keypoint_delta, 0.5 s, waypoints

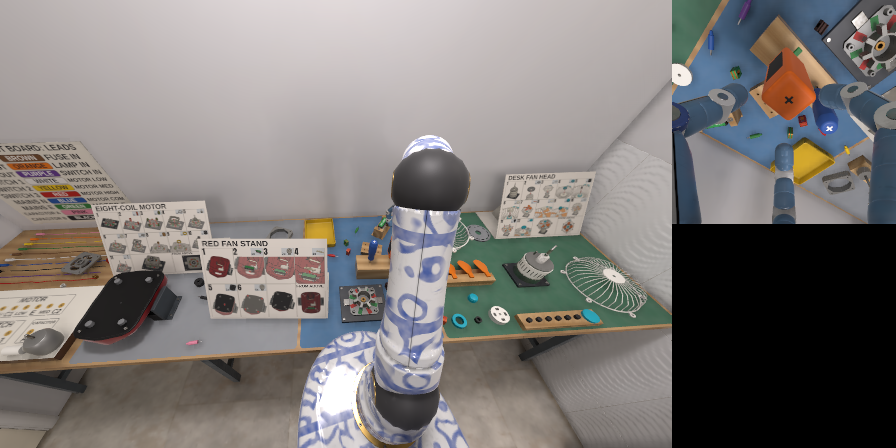R 223 555 527, -1 100 1, -96 0 -28, 64, tips 0 -41 146, 34 20 146, -34 20 146. Base. Head -15 45. Camera 1613, 0 71 71, 100 0 0

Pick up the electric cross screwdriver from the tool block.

R500619501506499500497500499t500499500i501501500m498501500 B500500500 E501500
